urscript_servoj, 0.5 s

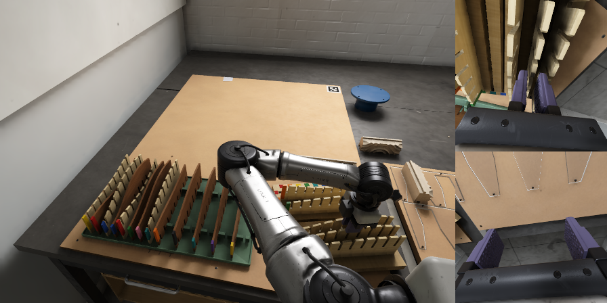R joints 87 77 -75 128 97 -100 52, 379 -360 220, 0 0 -100, 0 -100 0, 94. L joints 85 37 -90 132 -95 91 20, 358 107 129, 0 0 -100, -97 -25 0, 15. Torso joints 243. Camera -130 357 756, 75 16 -64, 20 -98 -1
servoj([1.5266, 1.3372, -1.3124, 2.2303, 1.6957, -1.7467, 0.9027]) # right
rq_move(0) # right
servoj([1.4796, 0.6438, -1.5635, 2.3071, -1.6538, 1.5860, 0.3467]) # left
rq_move(215) # left
set_torso([0.243])

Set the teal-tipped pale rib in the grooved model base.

servoj([1.5290, 1.3362, -1.3108, 2.2301, 1.6988, -1.7495, 0.9041]) # right
servoj([1.5391, 0.9038, -1.5215, 2.3629, -1.5673, 1.6010, 0.3285]) # left
rq_move(213) # left
set_torso([0.242])
